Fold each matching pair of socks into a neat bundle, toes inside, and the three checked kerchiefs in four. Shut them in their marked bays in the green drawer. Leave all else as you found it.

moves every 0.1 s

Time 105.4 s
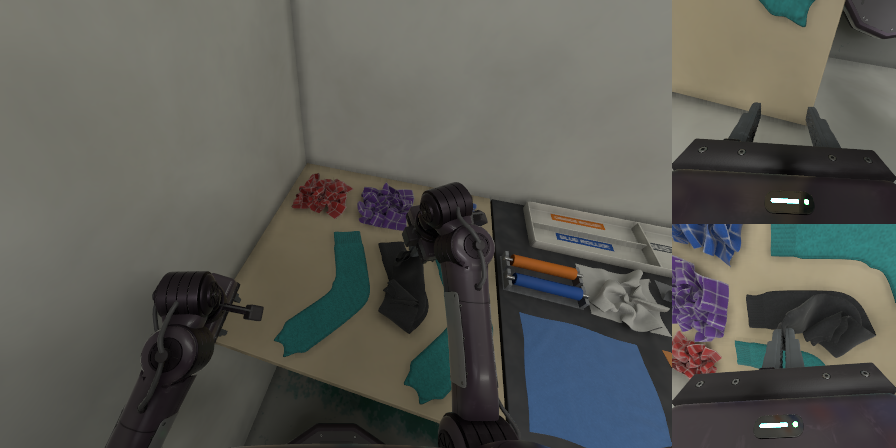C549 R548637349501597526518525405004e550625255 L444647314494596527473524407058e426623217 E500549

R501509512
R501511515499500501500
R501511516
R501511515
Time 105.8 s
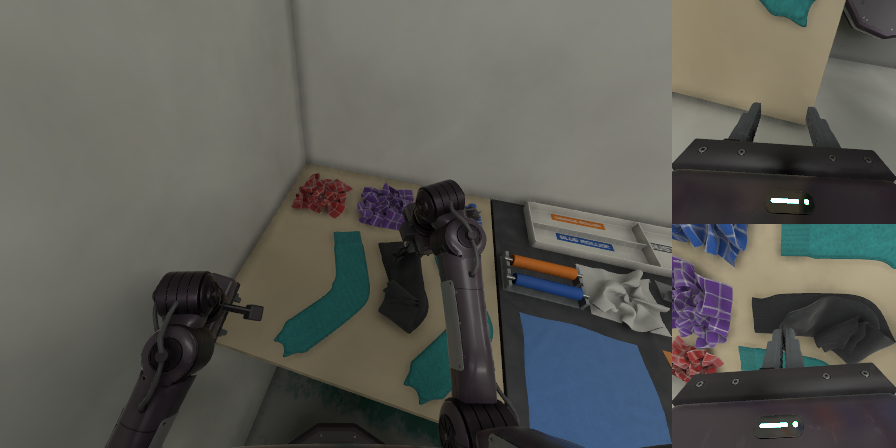C549 R548642356500597525518524405004e551624259 L444647314494596527473524407058e426623217 E500549

R501511515500500501500
R501511515
R501511515
R501513513499500500500
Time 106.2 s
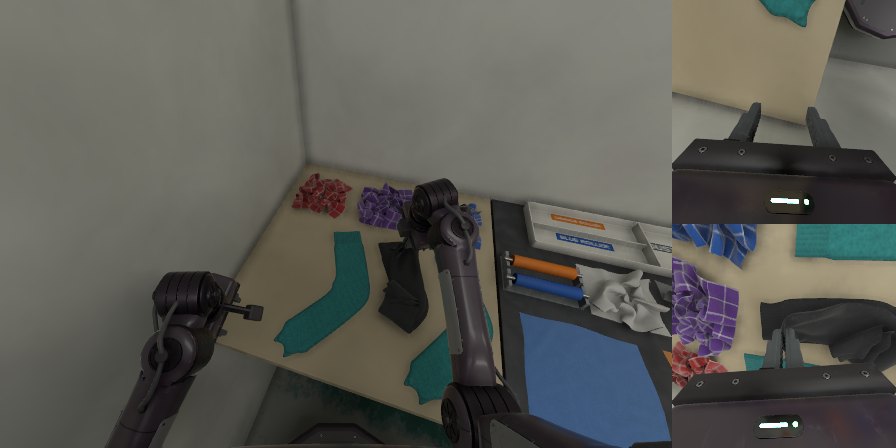C549 R548648363499597524518524404004e553622264 L444647314494596527473524407058e426623217 E500549

R500515511497500500500
R500515511496500500500
R500516511496500500500
R500516511496500500500
